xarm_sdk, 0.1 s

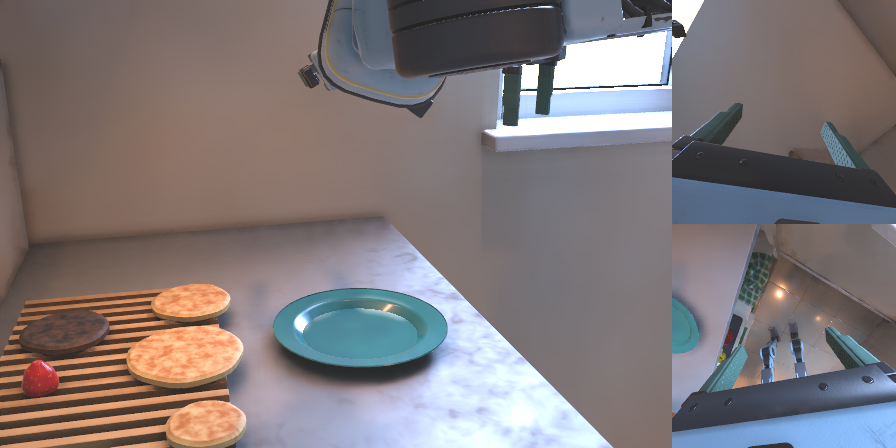R 421 -99 1026, 0 0 -100, 0 -100 0, 110. L 562 164 1126, 71 -69 -11, 57 67 -48, 110. Base. Camera 14 923 1204, 57 -76 -31, -80 -60 -1
right.set_servo_cartesian([420.7, -98.8, 1026.3, -180.0, 0.0, 0.0])
right.set_gripper_position(850)
left.set_servo_cartesian([561.7, 163.9, 1126.2, -103.3, 60.5, -145.7])
left.set_gripper_position(850)
base.move(0.0, 0.0, 0.0)

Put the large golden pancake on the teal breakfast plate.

left.set_servo_cartesian([580.7, 197.8, 1105.7, -100.6, 43.1, -129.0])
base.move(-0.1, -0.2, 0.0)
